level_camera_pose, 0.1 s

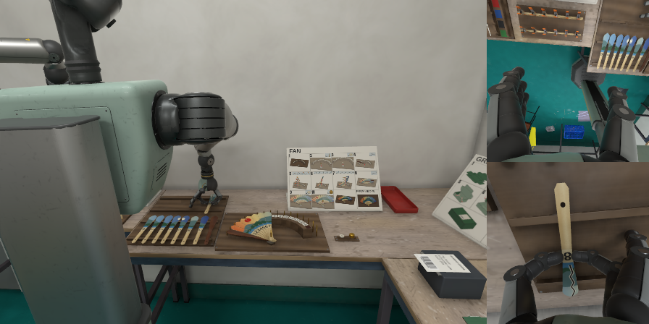R -197 625 1169, -2 100 1, -100 -3 9, 10, tips 0 -16 129, 23 89 139, 0 12 130, -23 95 135. L -660 216 996, 0 100 -1, 100 0 -10, 126, tips 0 76 145, 23 -74 147, 0 -74 147, -23 -74 147. Base. Camera 632, -2 33 94, 100 5 0
R451656542498600501400497509010t500500500i500500500m500500500r500500500 L335554499500600499600500490126t500500500i500500500m500500500r500500500 B500500500

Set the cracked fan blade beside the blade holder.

R451656542498600501400497509018t500496500i500508495m500505500r500504497
